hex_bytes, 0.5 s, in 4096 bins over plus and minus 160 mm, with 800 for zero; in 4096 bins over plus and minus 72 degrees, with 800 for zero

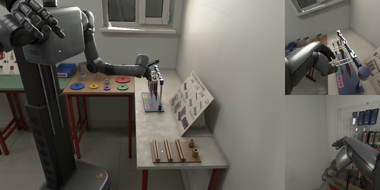R -232 101 551, 74 65 -15, 16 -39 -91, 96, tips 17 -13 122, 29 106 123, 6 107 125, -18 107 121. L 66 537 1260, 34 93 16, 24 8 -97, 25, tips 17 -26 123, 25 -68 125, 6 -67 125, -13 -41 67. Base. Camera 772, 1 47 88, 100 -3 0

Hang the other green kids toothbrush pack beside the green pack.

80080080080080080000080080080080080080080080080080080080088946479C8117F27D6BE8800800800800800800800800800800800800800800800
